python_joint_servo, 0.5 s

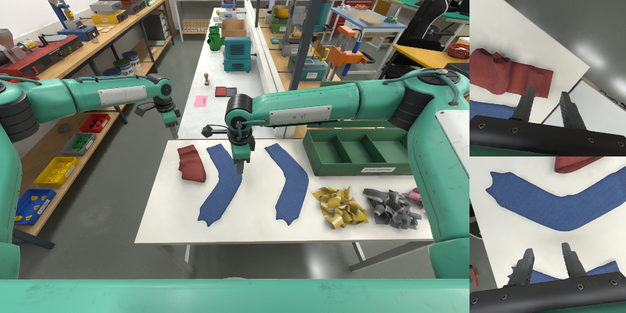R joints 96 21 -102 106 -89 79 -13, 513 -13 159, 2 0 -100, 99 13 2, 45. L joints 97 33 -114 71 102 -72 -28, 720 261 118, 0 0 -100, 90 44 0, 40. Torso joints 693. Base. Head 0 49. Camera 135 1 631, 66 0 -75, 0 -100 0
right.servo_j([1.669, 0.365, -1.772, 1.854, -1.549, 1.383, -0.220])
right.gripper.move(0.045)
left.servo_j([1.685, 0.572, -1.986, 1.246, 1.780, -1.264, -0.496])
left.gripper.move(0.040)
torso.move(0.693)
base.move(0.000, 0.000, 0.000)
head.move(-0.001, 0.849)

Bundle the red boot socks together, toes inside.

right.servo_j([1.689, 0.516, -1.778, 2.020, -1.556, 1.393, -0.112])
right.gripper.move(0.049)
left.servo_j([1.664, 0.517, -1.999, 1.226, 1.781, -1.235, -0.462])
